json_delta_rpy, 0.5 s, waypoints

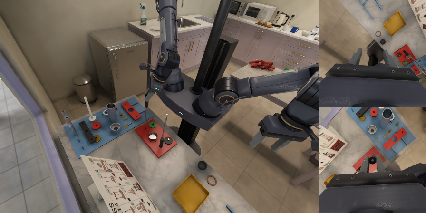R 353 -55 286, 29 -24 -93, -64 -77 0, 19. L 252 441 365, 0 0 -100, 65 -76 0, 63. Base. Camera 713 362 762, -53 -48 -70, -73 67 9

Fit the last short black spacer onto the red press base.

{"right": {"position": {"x": -1.3, "y": 0.8, "z": -77.9}, "rotation": {"roll": -10.1, "pitch": -11.8, "yaw": 1.0}, "grip": 0.16}, "left": {"position": {"x": -0.2, "y": 0.2, "z": 0.0}}, "base": {"forward": 0.1, "left": 0.0, "turn_left": 0.0}}
